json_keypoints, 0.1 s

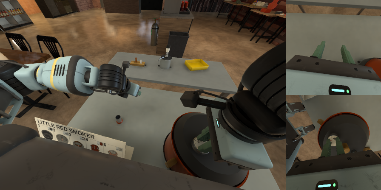R 280 -124 357, 0 1 -100, 100 -8 0, 17. L 503 131 266, 55 -15 -82, -26 -97 0, 52. Base. Head 12 49. Camera 181 16 626, 64 14 -75, 21 -98 0
{"right": {"points": [280.4, -124.8, 476.6, 261.9, -122.3, 356.7, 298.5, -125.2, 356.5]}, "left": {"points": [436.8, 149.5, 363.8, 494.0, 96.7, 265.7, 512.4, 166.1, 265.3]}, "base": [0.0, 0.0, 0.000], "head": [0.209, 0.855]}

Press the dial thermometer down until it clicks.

{"right": {"points": [280.4, -124.5, 473.3, 260.9, -122.8, 353.4, 297.5, -125.7, 353.1]}, "left": {"points": [438.3, 149.0, 364.1, 495.3, 96.4, 265.8, 513.7, 165.8, 265.6]}, "base": [0.0, 0.1, 0.000]}
